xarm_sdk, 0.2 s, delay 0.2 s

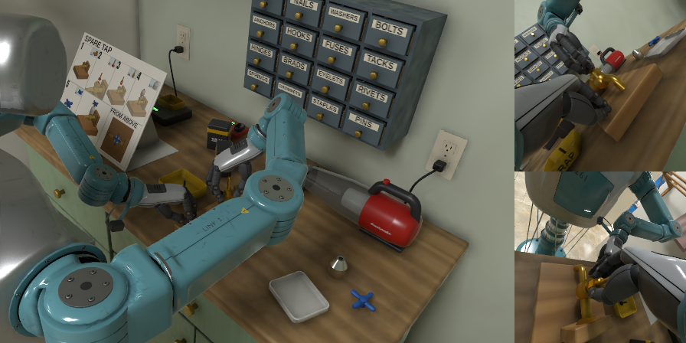R 519 -62 134, 0 0 -100, -73 68 0, 17, tips 16 31 124, 24 63 125, 6 64 124. L 462 8 49, 42 -24 -87, -75 45 -48, 0, tips 16 -48 121, 25 -50 126, 6 -51 125. Base. Camera -94 -546 713, 69 47 -55, 62 -78 11
right.set_servo_cartesian([519.0, -62.0, 133.7, 179.7, 0.0, -133.2])
right.set_gripper_position(154)
right.move_thumb(15.8, 31.3, 123.6)
right.move_index(23.7, 63.1, 124.7)
right.move_middle(6.1, 64.1, 124.5)
left.set_servo_cartesian([462.1, 7.7, 49.3, -151.0, 0.3, -120.5])
left.set_gripper_position(0)
left.move_thumb(15.6, -48.4, 121.5)
left.move_index(25.3, -50.4, 125.7)
left.move_middle(6.1, -51.0, 124.9)
base.move(0.0, 0.0, 0.0)

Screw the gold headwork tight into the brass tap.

right.set_servo_cartesian([520.2, -60.3, 131.7, 180.1, -0.3, -172.4])
right.set_gripper_position(19)
right.move_thumb(16.7, 47.2, 118.4)
right.move_index(23.1, 58.9, 123.4)
right.move_middle(6.0, 57.3, 122.3)
left.set_servo_cartesian([461.6, 9.3, 41.3, -152.0, 0.1, -120.4])
left.move_thumb(16.8, -57.8, 117.4)
left.move_index(21.6, -41.2, 122.1)
left.move_middle(5.3, -41.8, 120.8)
base.move(-0.1, -0.1, 0.0)
